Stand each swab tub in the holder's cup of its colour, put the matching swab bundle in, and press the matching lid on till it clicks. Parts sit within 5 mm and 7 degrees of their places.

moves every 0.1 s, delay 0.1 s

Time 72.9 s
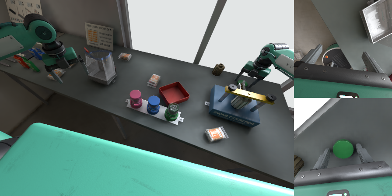C554 R647634375500600500570500429065e641562283 L413597352500600500586500550110e347549286

R500500499
R500500499500500500484
hold
hold
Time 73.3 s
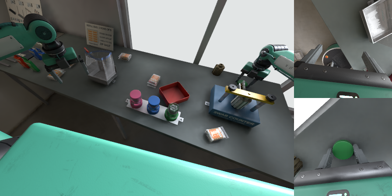C554 R648635375500600500570500429055e641562283 L413597352500600500586500550110e347549287

hold
R500499499500500500493
R500499499500500500504
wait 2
R500498499
R499489499
R497478499
R486468499
R473464499
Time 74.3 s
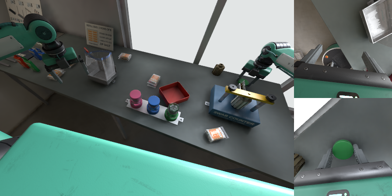C554 R646629375500600500570500429055e642559282 L413597352500600500586500550110e347549286

R460467498
R452475497
R448482496e496489505 Le501499502
R447485494
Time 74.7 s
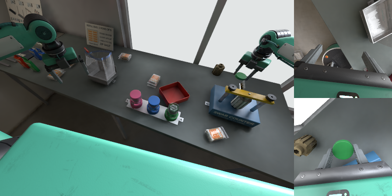C554 R629616375500600500570500429055e642553282 L413597352500600500586500550110e347549287

R447487492500500499500
R447488489501500498500
R448488487502500498500
R448488486503500499500
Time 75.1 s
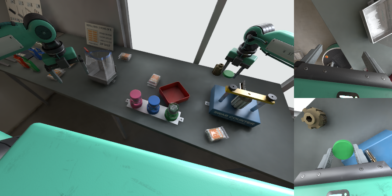C554 R606611371503600501570499429055e641550283 L413596352500600500586500550110e347548287

R449490484502500499500
R449492481502499498500
R450493478502500498500e491492510
R451494476502500498500
